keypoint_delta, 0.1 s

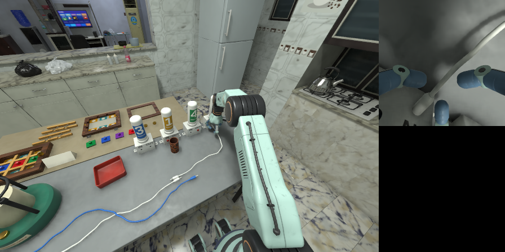R 178 645 648, 0 100 0, -84 0 -54, 39, tips 0 -28 133, 24 14 133, -22 13 133. Base. Camera 678, 0 68 73, 100 0 0

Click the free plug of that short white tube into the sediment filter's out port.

R501494497497500497503500505t500501499i500500500m499501500 B500500500
